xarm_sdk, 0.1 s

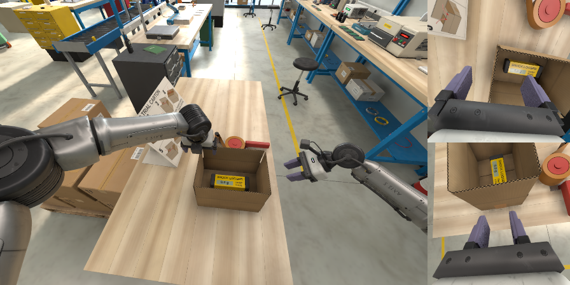R 459 -351 195, 22 67 -71, 95 -31 0, 40. L 596 -43 244, 23 -7 -97, -30 -95 0, 94. Base. Head -12 50. Camera 235 -16 704, 63 -13 -77, -21 -98 0
right.set_servo_cartesian([458.8, -350.9, 194.6, 180.0, -45.1, 72.1])
right.set_gripper_position(362)
left.set_servo_cartesian([596.4, -42.8, 244.2, -179.8, -13.7, -17.7])
left.set_gripper_position(849)
base.move(0.0, 0.0, 0.0)
head.move(-12.0, 50.0)

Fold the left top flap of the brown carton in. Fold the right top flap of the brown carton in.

right.set_servo_cartesian([463.4, -336.7, 186.6, 180.2, -48.7, 72.2])
left.set_servo_cartesian([592.9, -51.4, 222.3, -179.8, -13.7, -17.8])
base.move(0.0, 0.1, 0.0)
head.move(-12.1, 50.0)
